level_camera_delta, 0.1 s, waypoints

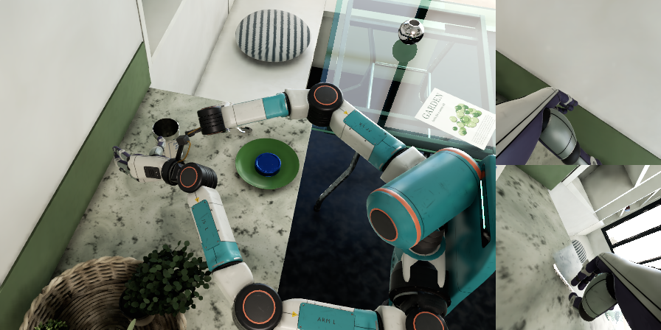R -35 1171 1046, 33 93 15, -10 -12 99, 12, tips 16 36 120, 23 62 122, 6 64 122, -8 31 77, -18 32 69. L -253 961 788, -32 34 88, 94 0 34, 93, tips 15 10 122, 22 -103 119, 5 -104 123, -12 -106 120, -28 -101 98. Camera 1210, 2 80 61, 100 -3 0

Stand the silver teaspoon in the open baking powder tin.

R509507509500502500510t499493502i501504500m500502501r500500500l500501502 L500501501500501500500t500500500i500500500m500500500r500500500l500500500
